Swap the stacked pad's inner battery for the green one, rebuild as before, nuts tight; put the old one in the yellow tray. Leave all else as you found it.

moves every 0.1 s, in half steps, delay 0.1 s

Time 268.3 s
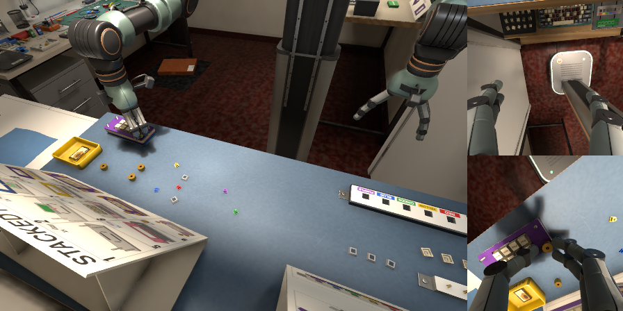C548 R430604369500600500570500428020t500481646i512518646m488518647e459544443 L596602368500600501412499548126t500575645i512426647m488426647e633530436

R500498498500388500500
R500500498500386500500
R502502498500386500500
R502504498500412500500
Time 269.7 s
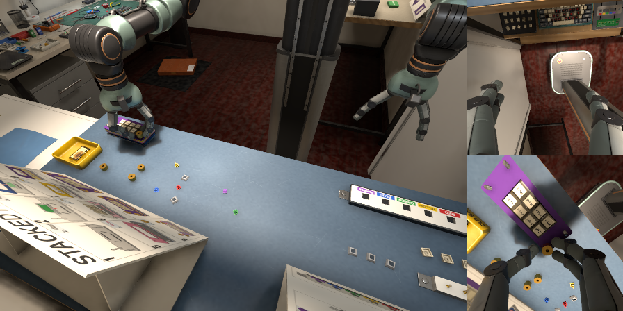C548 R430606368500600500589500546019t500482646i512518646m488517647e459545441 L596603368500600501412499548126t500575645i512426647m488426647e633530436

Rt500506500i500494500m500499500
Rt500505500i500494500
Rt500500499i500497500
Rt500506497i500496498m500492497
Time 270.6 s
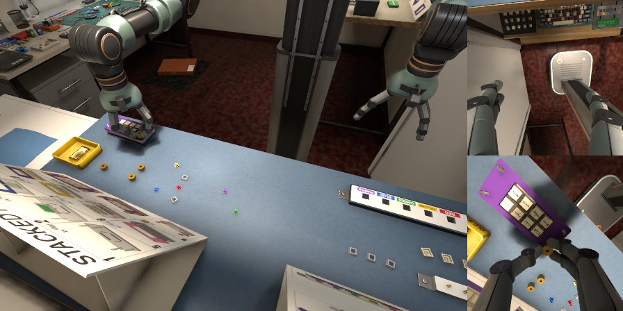C548 R429606368500600501595500532007t500488645i512511646m488513647e459545442 L596603368500600501412499548126t500575645i512426647m488426647e633530436

R501498504500606500500
R503498504500608500500
R503498504500608500500
R503498504500608500500
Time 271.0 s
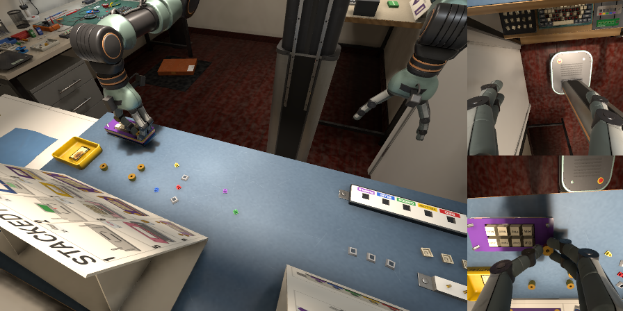C548 R430606369500600500589500455006t500489645i512511646m488513647e459545443 L596602368500600501412499548126t500575645i512426647m488426647e633530436

R503498504500608500500
R503498504500606500500
R502498502500608500500i500494498m500489496
R502498502500610500500t500512495i500492497m500487495
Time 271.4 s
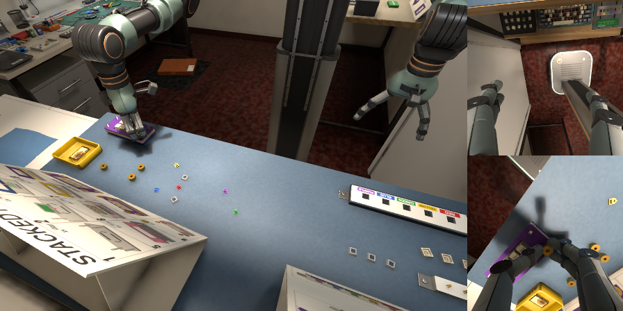C548 R430606369500600500529500404006t500489645i512511646m488514647e459545443 L596603368500600501412499548126t500575645i512426647m488426647e633530436

R502498502500608500500t500513494i500491497m500486495
R502498502500608500500t500514493m500486494
R502498502500608500500m500485494
R502498502500610500500
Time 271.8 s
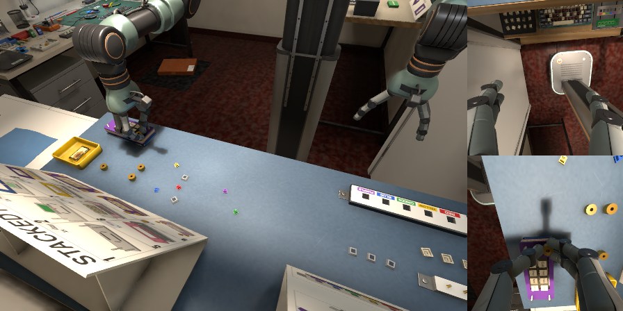C548 R431606369500600500450500413006t500489645i512511646m488513647e460545443 L596603368500600501412499548126t500575645i512426647m488426647e633530436

R502498502500608500500
R500498500500608500500
R500498500500606502500
R500498500500608502500
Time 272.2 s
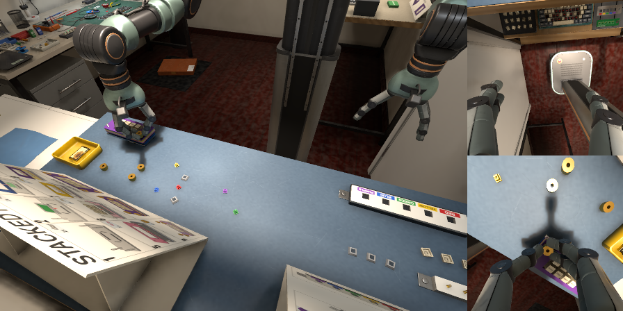C548 R431606369500600500403500477005t500489645i512510646m488513647e460545442 L596603368500600501412499548126t500575645i512426647m488426647e633530436

R500498500500608500500
R498498498498610500500
R498498498498610500500t500512495i500494497m500488495
R498498500500608500500t500510496i500495498m500489496
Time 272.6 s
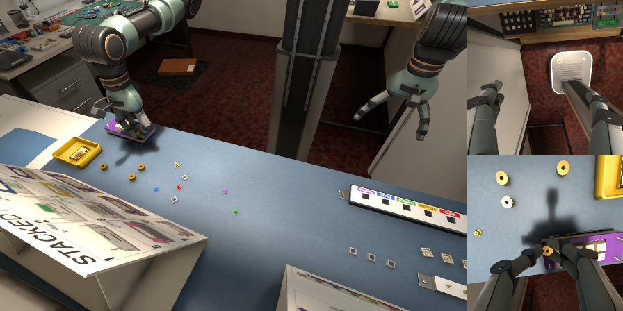C548 R431606368500600500417500555005t500489645i512510646m488513647e461545442 L596603368500600501412499548126t500575645i512426647m488426647e633530436

R498498500500608500500t500512495i500494498m500488495
R498498500500606500500t500513494i500493497m500487495
R498498500498600500500t500510496i500495498m500489496
R500498500498564500500
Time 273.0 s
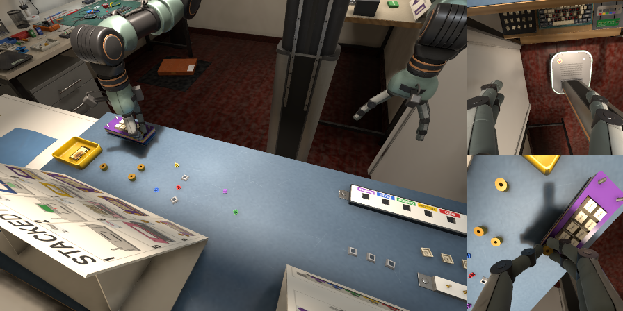C548 R430606368500600501482499598006t500489645i512510646m488513647e460545441 L596603368500600501412499548126t500575645i512426647m488426647e633530436

R502498500500522500500
R502498500
hold
Rt500507497i500496499m500492497
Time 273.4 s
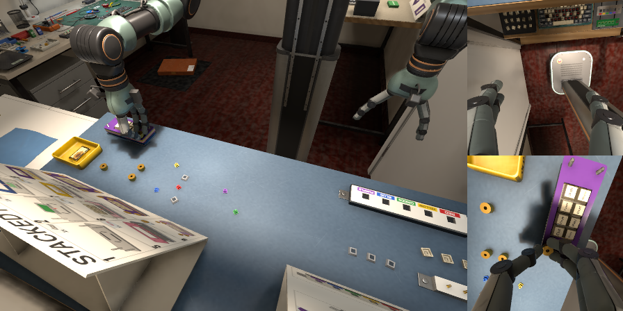C548 R430606368500600500511500599006t500489645i512511646m488513647e460545441 L596602368500600501412499548126t500575645i512426647m488426647e633530436

Rt500502499i500499500m500497499
Rt500499500i500501500m500501500
Rt500498500i500502500m500502500
R502498500t500497500i500503500m500503500
Rt500496500i500504500m500504500
Rt500495500i500506500m500504499
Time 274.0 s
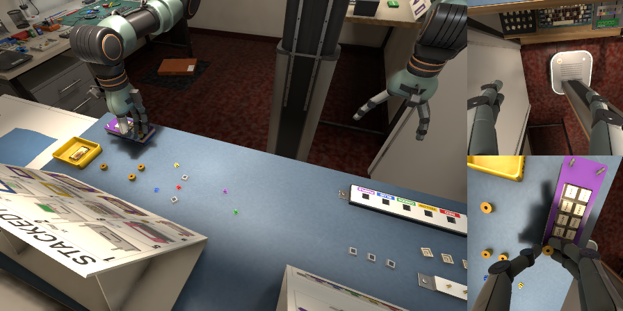C548 R430606368500600500511500599012t500486645i512514647m488516647e460545441 L596602368500600501412499548126t500575645i512426647m488426647e633530436

Rt500496500i500505500
Rm500500499
R500498502i500501500
R500498502500498500500i500499500m500499500
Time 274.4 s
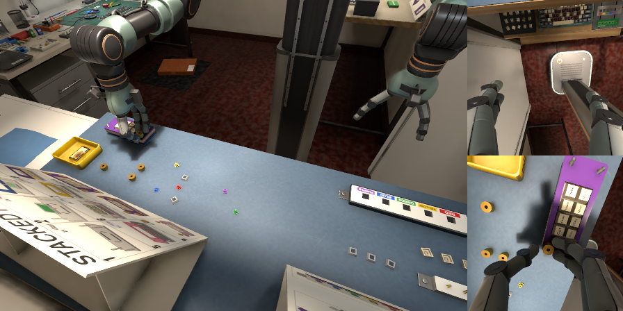C548 R430606368500600500511500599021t500481646i512519647m488519646e460545441 L596603368500600501412499548126t500575645i512426647m488426647e633530436

R500494502500490500500
R500490502500474500500
R502490502500438500500
R504492501500404500500
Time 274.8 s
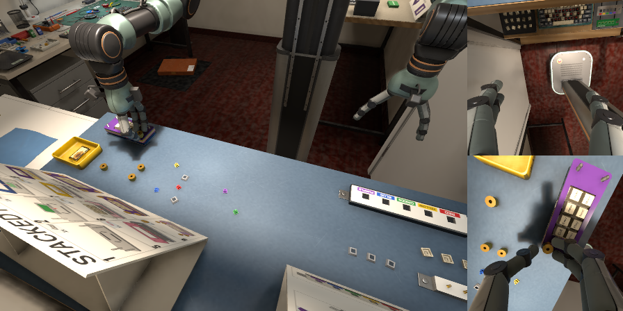C548 R430605368500600500495500600020t500481646i512518647m488518646e460545441 L596603368500600501412499548126t500575645i512426647m488426647e633530436

R504496501500390500500
R505498503500386500500
R505498503500384500500
R503498504500386500500
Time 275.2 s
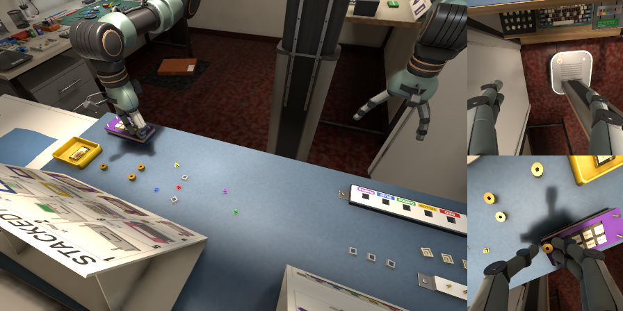C548 R431604368500600500423500563020t500481646i512518647m488518646e460545442 L596603368500600501412499548126t500575645i512426647m488426647e633530436

R501500506500386500500
R501500506500386500500
R501498504500386500500
R501498504500386500500
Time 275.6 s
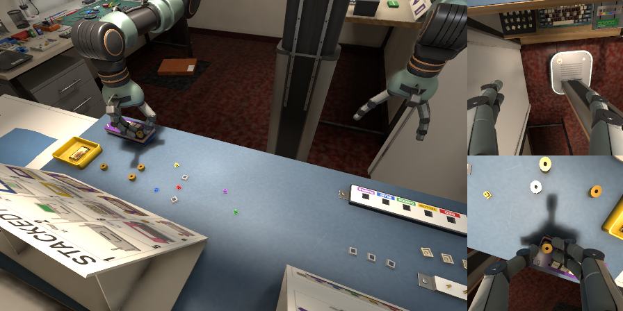C548 R431604369500600500402500482020t500481646i512518647m488518646e460545443 L596603368500600501412499548126t500575645i512426647m488426647e633530436

R499498504500386500500
R499498504500384500500
R498498502500386500500
R498500502500384500500
